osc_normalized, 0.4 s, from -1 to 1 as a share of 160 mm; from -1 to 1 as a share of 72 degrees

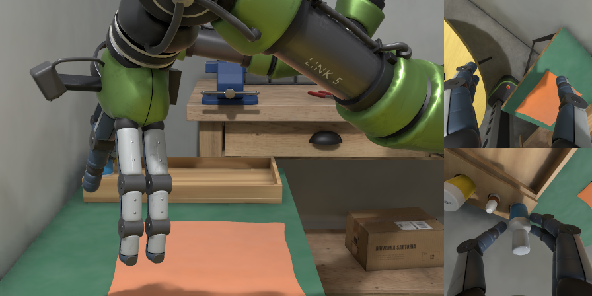R 687 -119 100, 19 17 -97, -67 74 0, 37, tips 0 -28 145, 12 27 147, -12 26 147. L 491 381 176, 18 1 -98, 59 -80 10, 126, tips 0 75 145, 12 -74 147, -12 -74 147. Base. Camera 330 826 352, 13 -96 -25, -99 -14 0

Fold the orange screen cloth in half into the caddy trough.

[0.001, -0.003, 0.101, 0.000, 0.000, 0.000, 0.33, 0.000, 0.000, 0.000, 0.000, 0.000, 0.000, 0.000, 0.000, 0.000, 0.000, 0.000, 0.000, 0.000, 0.000, 0.000, -0.76, 0.000, -0.075, 0.000, 0.000, 0.075, 0.000, 0.000, 0.075, 0.000, 0.000, 0.000, 0.000]
